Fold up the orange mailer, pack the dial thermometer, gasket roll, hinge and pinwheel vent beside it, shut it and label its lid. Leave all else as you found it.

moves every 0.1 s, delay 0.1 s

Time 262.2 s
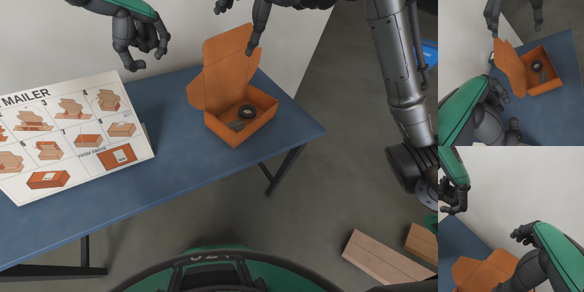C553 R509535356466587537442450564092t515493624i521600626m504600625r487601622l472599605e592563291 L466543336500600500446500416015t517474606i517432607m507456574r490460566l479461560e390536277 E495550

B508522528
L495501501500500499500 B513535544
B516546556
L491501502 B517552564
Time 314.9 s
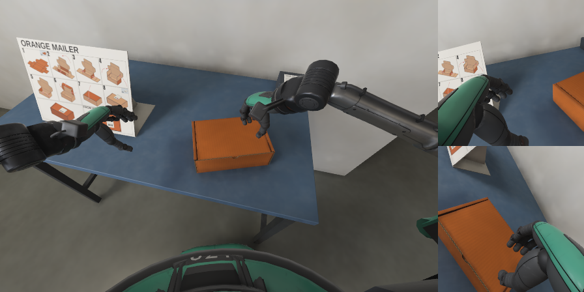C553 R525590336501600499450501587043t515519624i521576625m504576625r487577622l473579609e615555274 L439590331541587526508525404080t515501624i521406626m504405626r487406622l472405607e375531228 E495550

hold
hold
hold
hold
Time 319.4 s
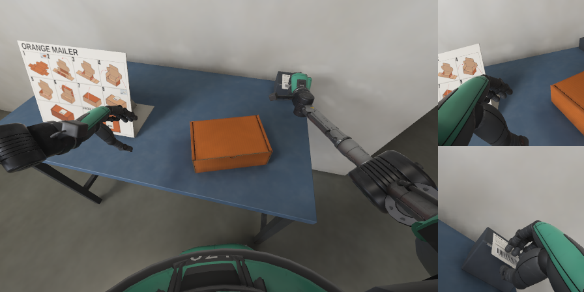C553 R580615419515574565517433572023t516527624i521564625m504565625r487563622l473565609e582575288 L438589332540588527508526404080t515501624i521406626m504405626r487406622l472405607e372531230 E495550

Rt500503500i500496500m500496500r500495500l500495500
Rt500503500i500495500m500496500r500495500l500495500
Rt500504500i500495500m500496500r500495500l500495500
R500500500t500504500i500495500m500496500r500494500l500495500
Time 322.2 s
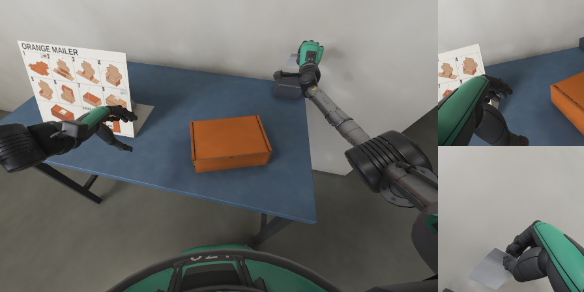C553 R583585431519550584512414549000t515541623i520551625m504553625r488549620l473549609e579568295 L438589332540588527508526404080t515501624i521406626m504405626r487406622l472405607e372531230 E495550

hold
R491498488500499500500e511510487 L504499502500504502500t500494500i500504500m500505500r500505500l500504502
R481495474500497500500 L509498504499508504500i500510500m500511500
R474493464500496500500 L514496506498512506500t500494500m500505500r500505500l500504502
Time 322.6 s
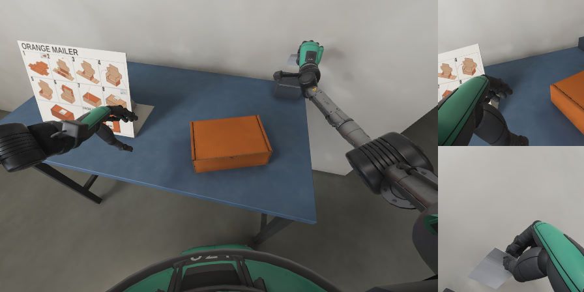C553 R581584429519550584511414549000t515541623i520551625m504553625r488549620l473549609e581570293 L439589332540588526505526404078t515500624i521407626m504407626r487407622l472405607e372532230 E495550

R470492459501495500500 L517495507498515507500t500495500i500504500m500505500r500505500l500505501
R467494456500494500500 L518496508498516507500m500501500r500505500l501505501
R466495456500494500500 L518496509498517508500t501487500i500504500m500505499l500503500
R465495457500495500500e518506474 L519495509498518508500t500498500i500500499m500501499l500499499
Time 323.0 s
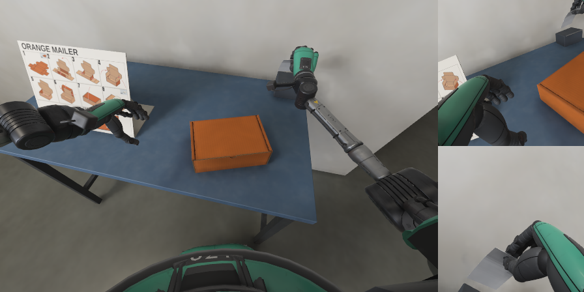C553 R569582412513550585508414550000t515541623i520550625m504553625r488549620l473549609e590578279 L446588335535592515483522404063t515493624i521415626m504414626r487414622l473415610e373536238 E495550

R465496458500495500500e515504477 L520495508498518508500t501490499i500506499m500504499
R465498458500495500500e511504478 L519496508498517508500t500504500i500499500m500499500l499496499
R465499458500494500500e508504479 L519496508498517508500
R465500458500494500500e506505481 L519495508498517508500
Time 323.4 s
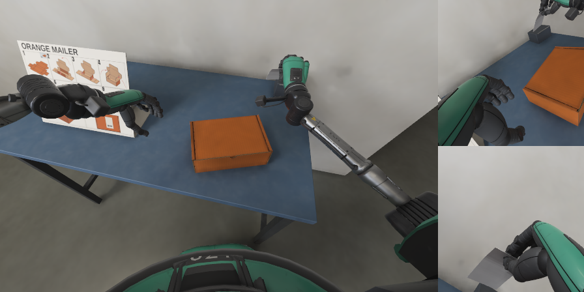C553 R553580393507550586504414550000t515541623i520550625m504553625r488549620l473549609e596581268 L454586338526596504456516411051t516484624i521419625m504418625r487415622l474417611e376541250 E495550

R465501458500495500500e504506482 L519496508498517508500l499497499
R464502458500495500500e502506483 L519496508498517508500
R464502458501495500500e500507484 L519496508498516508500
R464503458501494500500 L519496508498516508500
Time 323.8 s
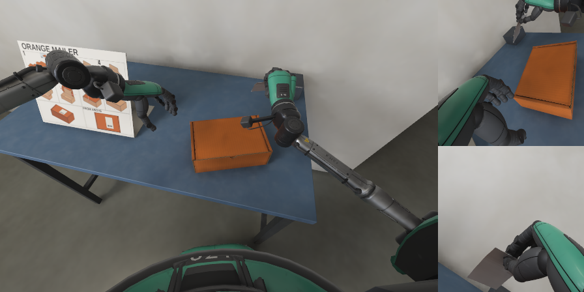C553 R538581375500551586500414551000t515541623i520550625m504553625r488549620l473549609e598583260 L462585341515599495434506425059t515490624i521417625m504416625r487415622l473416611e382544263 E495550

R464503459500494500500 L520496508498517508500
R464503459500494500500 L519495508498516508500
R466505461500495500500 L516497506499514507500
R472504468500496501500 L512497504499510505500
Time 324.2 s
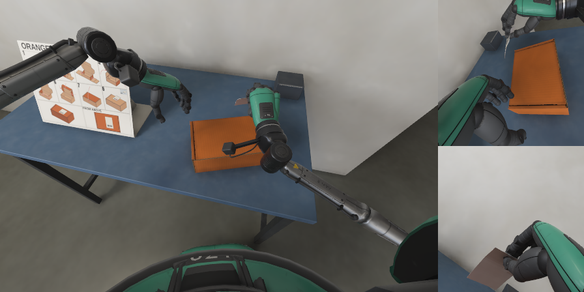C553 R522582357493550586495413550000t515541623i520550625m504553625r488549620l473549609e596587253 L469583344500599490417495444059t515490624i521417625m504416625r487415622l473417611e392544277 E495550

R479503476500496501500e496503494 L508498503499506503500
R489501487 L504499502500503502500
R497500497
L500500500500500500500
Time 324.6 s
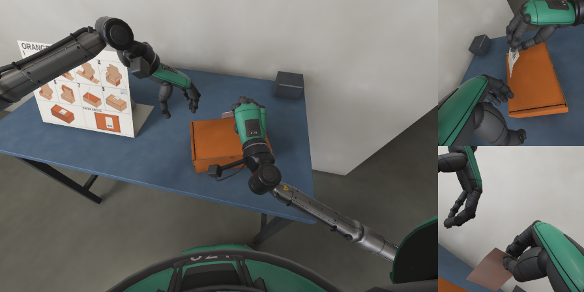C553 R513583346488550586494413550000t515541623i520550625m504553625r488549620l473549609e594589250 L473582346494599489412489454059t515490624i521417625m504416625r487415622l473417611e397543282 E495550

hold
hold
hold
R500508501500501500500
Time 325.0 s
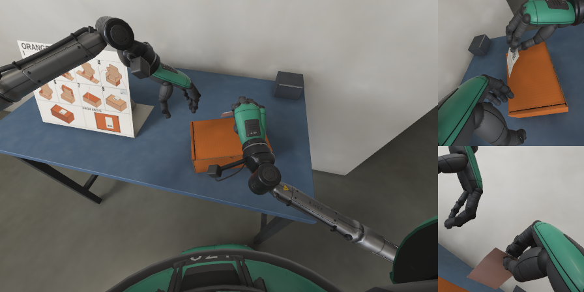C553 R513584346488550586494413550000t515541623i520550625m504553625r488549620l473549609e594589250 L473582346494599489412489454059t515490624i521417625m504416625r487415622l473417611e397543282 E495550

R500516503
R501519504500501500500
R501517503500502500500
R500514501
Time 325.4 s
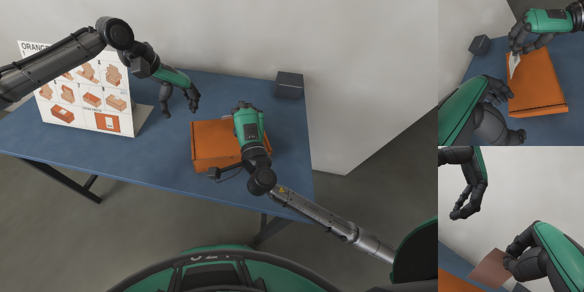C553 R513589347489550586494413550000t515541623i520550625m504553625r488549620l473549609e593590249 L473582346494599489412489454059t515490624i521417625m504416625r487415622l473417611e397543282 E495550

R500512499
R501512494497500499500
R502513488493500499500 L502501501
R502514487488500499500 L511506503499503500500
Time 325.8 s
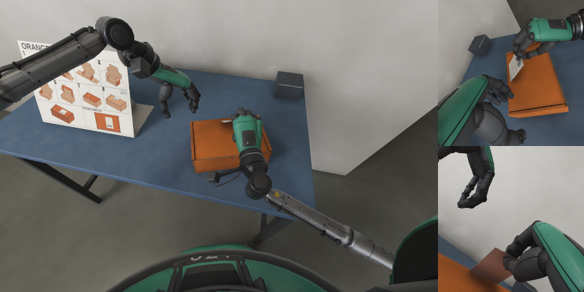C553 R513595347491551585494414551000t515541623i520550625m504553625r488549620l473549609e592591247 L473582346494599489412489454059t515490624i521417625m504416625r487415622l473417611e397543282 E495550

R502515490484500498500i499487494 L521512506499506500500
R502514494482500498500e504497504 L531518509498508501500
R501513496482500498500 L538522511497509502500
R501510499482500498500i502485493 L541524512498510502500
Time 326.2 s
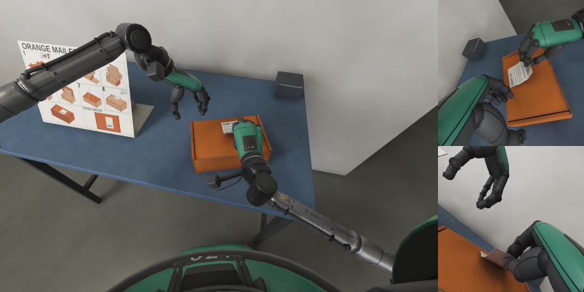C553 R514602342492569572493427568000t514541623i517550625m504552624r488549620l473549609e594590246 L481587349492599487409488461059t515490624i521417625m504416625r487415622l473417611e405545288 E495550

R501507500481500498500 L540524511498510501500e543505519
R500505501481500497500 L531521509498508501500
R499504501483500498500i499488495 L521518506499505500500
R498503500489499499500 L512516503500503500500
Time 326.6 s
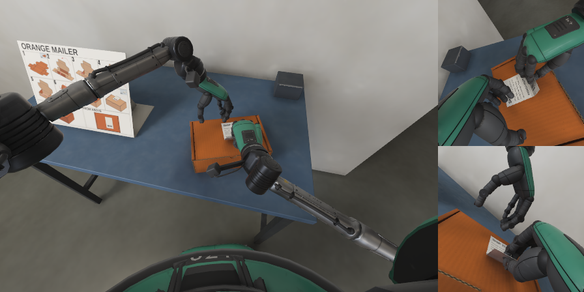C553 R514606341495586551491449586000t515541623i522550625m504552624r488550620l473549609e592590251 L497597353488598484405484475059t515490624i521417625m504416625r487415622l473417611e423548296 E495550

L505514501
L501513501
R499503499 L500513501
L500513500
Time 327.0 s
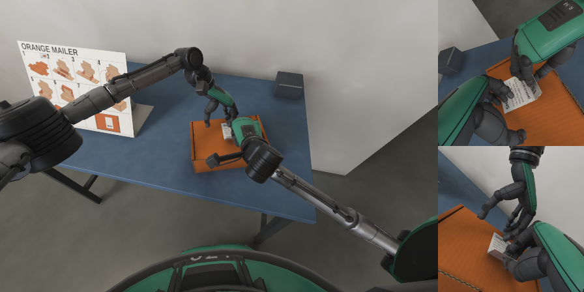C553 R514607341495590543489457590000t515541623i521551625m504552624r488550620l473549609e591590254 L500604354487598484404484477059t515490624i521417625m504416625r487415622l473417611e428550296 E495550

L500513500
L500508500
hold
Lm500497502
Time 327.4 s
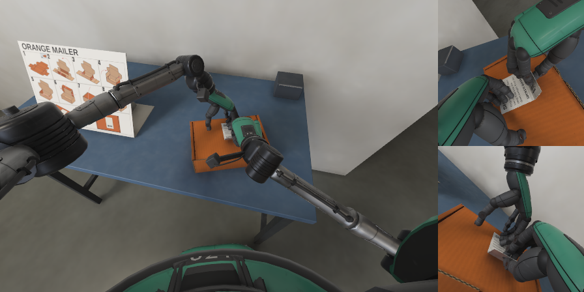C553 R514607341495590543489457590000t515541623i521551625m504552624r488550620l473549609e591590255 L501608355488598485404485477058t515490624i521417625m504418624r487417621l473417611e429552296 E495550

hold
R499503500498500500500t502511496i499490496m500497499 Lm500496503r500498501
R499503502491501499500t501504499i500497499m500499500
R499504503485501498500t500499500i500501500m500501500r500501500l500501500 Lm499495503
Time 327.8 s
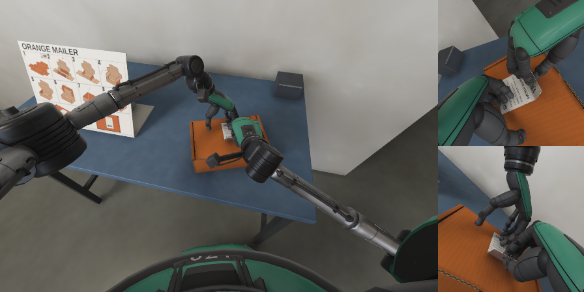C553 R514607341495591542489458590000t515541623i521551625m504552624r488550620l473549609e591590255 L501608355489598486404486477057t515490624i521417625m504419624r487417621l473417611e428552296 E495550

R498506503483500498500t500499500i500501500m500501500r500502500l500502500 Lm499494502r501498500
R499507502483500498500t500498500i500502500m500502500r500503500l500503500
R500506501485500499500t501498500i500502500m500502500r500503500l500503500 Lm500493502
R500505500487500499500t501496500i500509501m500506500r500508501l499507500
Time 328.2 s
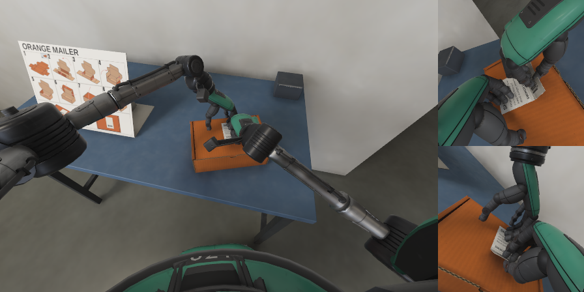C553 R514608341498598520489480597002t513537623i521553626m504555625r488551620l473551609e587590262 L501607355489598486404486477058t515490624i521417625m504418625r488415622l473417611e428552296 E495550

R500504496490500499500t502494500i500513500m500508500r500509501l500511500
R501503492493500499500t502493500i499511499m500507500r500508501l500508500e500498503 Lm499492502r499500500
R502502489t502491501i499506498m500505500l500507500e504499499
R502501488499501500500t502489502i500499500m500502501e505500495 Lm498491502
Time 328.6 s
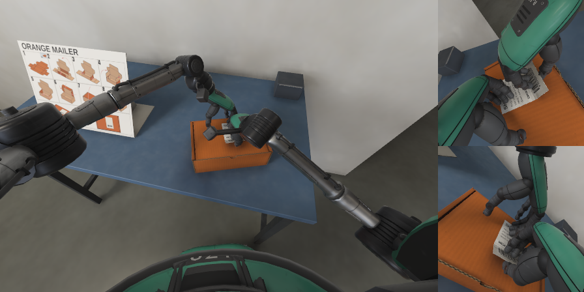C553 R514609339500600506488494599014t515535623i521565626m504564625r488561621l473561609e585590265 L502608354489598485404486477057t515490624i521417625m505418625r488415622l473417611e428552296 E495550

R502500490t500499501i500497500r499498500l499500500 Lm498491502
R501501493t500508499i500495500m500497500r499501500l500501500 L497505500m498490502r500501500
R501504498t500512498i500496499m500497499r500501500 L498498495m498491502
R500506501t499499501i500499501m500498500 L499492490
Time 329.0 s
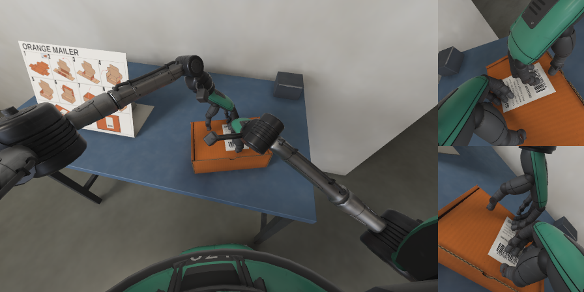C553 R515609335500600505488495599017t516532624i521563625m504566625r487561621l472563609e586590264 L501607354489598485404486477058t515490624i521417625m504417625r487415622l473417611e428552297 E495550

R500506501t499495501m500498500 L502494486
R500504499i500501500 L502501485m500504500
Rt499494501i500503500 L502508489m501507499
L501511495
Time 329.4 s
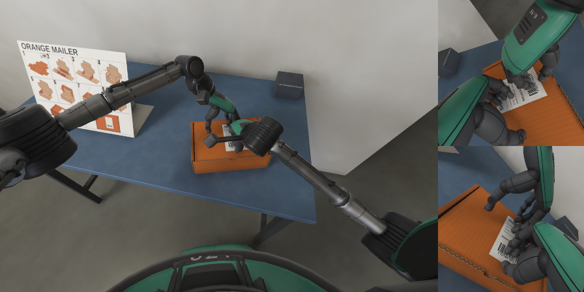C553 R515610335499600506489494599012t516535624i521561625m504563625r488563621l473565609e586590263 L502606348488598485404484477062t515490624i521417625m503409627r487416622l473416611e424553295 E495550

Rt499493501 L500509498m501504499e499500500
Rt499493502i501502501 Lm501502500
Rt499492502 Lm501502501
Rt499492502 L497506499
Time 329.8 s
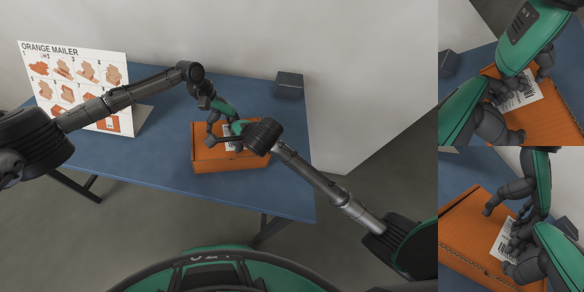C553 R515610335499600506489494599012t516535623i521562625m504562625r488563621l473565609e586590263 L502607348489598486404486477059t515490624i521417625m504416624r487416622l473416611e423553295 E495550

Rt499491502
hold
R500503499500500500500t499491502 L497504499
R501493496503500500500t499491502 L496493499
R503482494505499500500t499488501i499503499m500503500r500503500l500503500 L494480500499499501500t500503500i500497500m500498502r500497500l500497499
R512471496507495501500t500492499i499507499m500509500r500509500l500509500 L489467499501495500500t500509500i500491500m500491501r500492500l500493498
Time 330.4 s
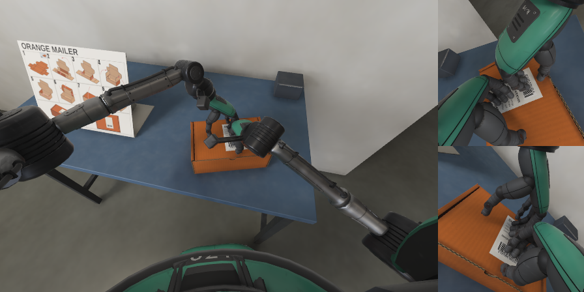C553 R515609334499600507489493599020t515527625i522564626m504562625r488563621l473565609e587590262 L501607347488598485404485477058t515490624i521417625m504417625r487416622l473416611e423552294 E495550

R523468498507491502500t501492499i500512500m500514500r500511500l500512500 L482465496503491499500t500514500i500486500m500486500r500487500l500488496
R530470501506488502500t501489499i500516500m500516500r500512500l500516500 L478472493504487499500t500516499i500485500m500483499r500485500l499485494
R533474504505486501500t500486500i500517500m500517500r500514501l500517499 L477480493504485499500t500514498i500489499m500485499r500486500l499485493
R533477505504485501500t500484500i500518500m500517500r500516501l500514498e545461484 L476485493504484498500i500492498r500491500
